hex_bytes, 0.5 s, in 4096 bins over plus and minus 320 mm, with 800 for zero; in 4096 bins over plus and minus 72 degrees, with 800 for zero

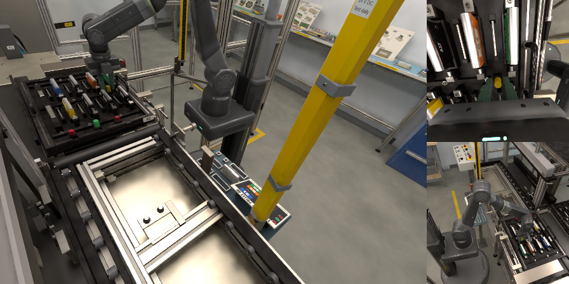R -370 476 793, 0 100 0, 76 0 65, 25. Base. Camera 686, 9 67 74, 99 -13 0

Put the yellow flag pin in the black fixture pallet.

80180367F7FC7FE80067E800800800
